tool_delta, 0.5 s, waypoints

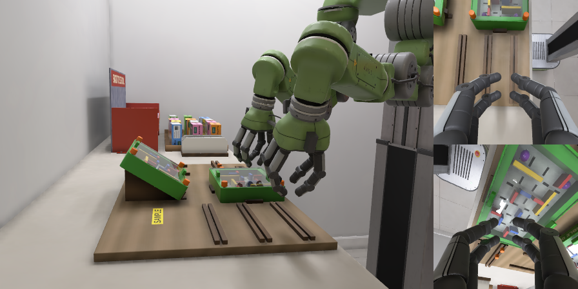R 98 183 968, -15 97 20, -80 0 -60, 23, tips 18 -20 146, 18 20 146, -18 19 147, -18 -19 146. L 140 168 654, -7 91 42, 99 1 15, 16, tips 18 16 146, 18 -16 146, -18 -16 146, -18 15 147. Base. Camera 277, 0 15 99, 100 -2 0

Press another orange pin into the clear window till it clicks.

R306454557514499554500t500500499i500500500m500500500r500500500 L500500500500500500499t500500500i500500500m500500500r500500500 B500500500
